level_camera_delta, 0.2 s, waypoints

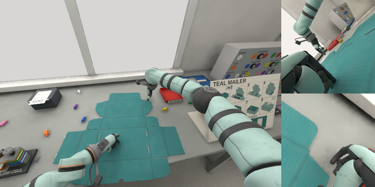R 68 493 528, -9 92 -38, 21 39 90, 32, tips 13 9 91, 13 70 92, 5 37 63. L -91 509 244, 30 86 41, -50 51 -70, 0, tips 17 -37 68, 14 -40 105, 5 -37 63. Base. Head -13 32. Camera 519, 2 64 77, 100 -3 0

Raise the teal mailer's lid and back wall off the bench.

R500502502500500500500t500500500i500499500m500499500 L500509503499500501500t500500500i500503499m500500500 B500500500
